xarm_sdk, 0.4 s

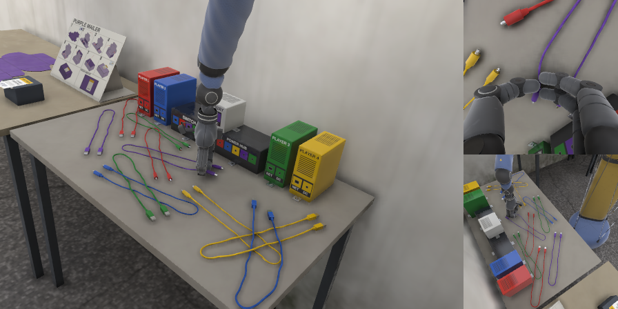R 510 -754 17, -1 0 -100, 100 -10 -1, 0, tips 0 -13 158, 15 6 160, -15 8 159. Base. Camera -518 -732 673, 86 -9 -50, -4 -99 11
arm.set_servo_cartesian([510.4, -754.2, 16.9, -179.6, 0.0, 84.4])
arm.set_gripper_position(0)
arm.move_thumb(0.0, -12.9, 158.0)
arm.move_index(15.2, 5.9, 159.5)
arm.move_middle(-15.2, 8.2, 159.3)
base.move(0.0, 0.0, 0.0)

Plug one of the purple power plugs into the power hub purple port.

arm.set_servo_cartesian([510.1, -754.1, 45.7, -179.5, 0.0, 84.4])
arm.move_thumb(0.0, -9.9, 156.9)
arm.move_index(15.2, 3.9, 158.5)
arm.move_middle(-15.2, 5.2, 158.3)
